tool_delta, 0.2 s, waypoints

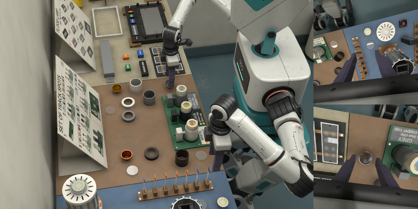R 58 1370 1415, 0 100 0, 18 0 -98, 58. L 187 1156 812, 0 100 0, 9 0 -100, 55. Base. Camera 1422, 0 74 68, 100 0 0

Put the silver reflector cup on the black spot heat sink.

R500500518500500500500 L500500500499500499500 B499500500
